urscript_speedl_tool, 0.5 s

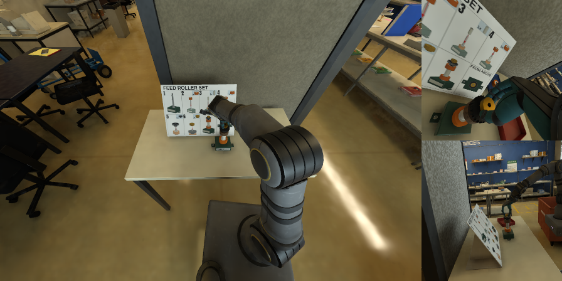R 71 510 494, 0 100 -1, 51 1 86, 21, tips 13 22 104, 20 55 105, 5 56 105. Base. Camera 1510, 0 79 61, 100 0 0

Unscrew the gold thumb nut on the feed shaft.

speedl(in_tool([-0.002, -0.001, 0.002, 0.00, 0.00, -1.51]), a=5)
rq_move(234)
set_thumb([-0.004, -0.001, 0.000])
set_index([0.000, 0.000, 0.000])
set_middle([0.000, 0.000, 0.000])
set_base([0.000, 0.000, 0.000])
